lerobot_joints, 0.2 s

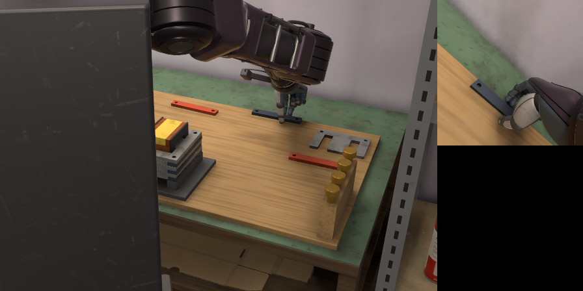R joints 46 50 -64 53 41 -39 52, 561 -457 25, -1 -2 -100, 85 -53 0, 28, tips 13 19 105, 20 60 106, 5 60 105, -8 34 55, -18 33 50. Torso joints 743. Base. Camera -683 -96 700, 85 -14 -51, -16 -99 1
{"j1.pos": 46.2, "j2.pos": 50.3, "j3.pos": -63.6, "j4.pos": 53.4, "j5.pos": 41.3, "j6.pos": -39.3, "j7.pos": 51.6, "grip.pos": 35, "thumb_x.pos": 12.6, "thumb_y.pos": 18.9, "thumb_z.pos": 104.9, "index_x.pos": 19.6, "index_y.pos": 59.6, "index_z.pos": 105.7, "middle_x.pos": 5.1, "middle_y.pos": 59.7, "middle_z.pos": 105.3, "ring_x.pos": -8.0, "ring_y.pos": 33.8, "ring_z.pos": 55.0, "little_x.pos": -18.1, "little_y.pos": 32.9, "little_z.pos": 50.4, "t1.pos": 742.7, "forward.pos": 0.0, "left.pos": 0.0, "turn_left.pos": 0.0}

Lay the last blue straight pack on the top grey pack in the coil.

{"j1.pos": 46.1, "j2.pos": 50.2, "j3.pos": -63.5, "j4.pos": 53.3, "j5.pos": 41.2, "j6.pos": -39.2, "j7.pos": 51.7, "grip.pos": 35, "thumb_x.pos": 12.7, "thumb_y.pos": 18.9, "thumb_z.pos": 104.9, "index_x.pos": 19.6, "index_y.pos": 59.7, "index_z.pos": 105.7, "middle_x.pos": 5.0, "middle_y.pos": 59.2, "middle_z.pos": 105.5, "ring_x.pos": -8.0, "ring_y.pos": 33.8, "ring_z.pos": 54.9, "little_x.pos": -17.6, "little_y.pos": 33.0, "little_z.pos": 49.6, "t1.pos": 742.6, "forward.pos": 0.0, "left.pos": 0.0, "turn_left.pos": 0.0}
